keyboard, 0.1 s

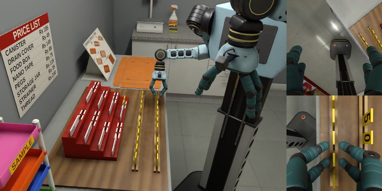R 109 672 1144, -3 92 -39, -100 -1 5, 17, tips 19 -16 131, 19 16 131, -19 16 131, -19 -16 131. L 211 282 472, 0 100 0, -73 0 68, 112, tips 19 66 131, 19 -66 131, -19 -66 131, -19 66 131. Base. Camera 774, 2 51 86, 100 -4 0

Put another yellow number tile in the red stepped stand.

R> x1 L> a1
